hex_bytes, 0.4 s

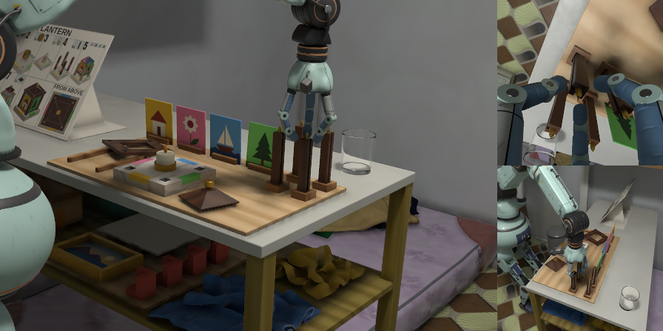R 133 373 1389, 0 100 -1, -77 0 64, 35, tips 0 -25 147, 22 13 146, -22 13 147. Base. Camera 1298, 1 30 95, 100 -4 0

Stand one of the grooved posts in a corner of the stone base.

806809AC07FA80D7E0D1580083F7FF7D57E580B83C7D4800800800800
